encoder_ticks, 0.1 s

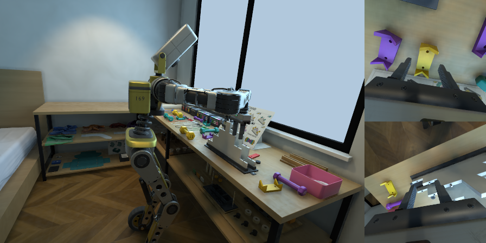R joints 90 60 -88 109 -90 91 -131, 420 -270 183, 0 0 -100, 0 100 0, 48. L joints 74 7 -87 49 -109 76 -129, 586 64 47, 14 2 -99, -13 99 0, 70. Torso joints 410. Base. Camera -135 -1045 471, 29 92 -25, 96 -28 8
3069,2736,1044,3287,1027,3089,552,48,2892,2128,1061,2609,808,2910,584,70,410,0,0,2048

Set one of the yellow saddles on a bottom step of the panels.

3069,2736,1044,3287,1028,3089,552,48,2868,2102,1054,2550,803,2874,559,70,410,0,0,2048
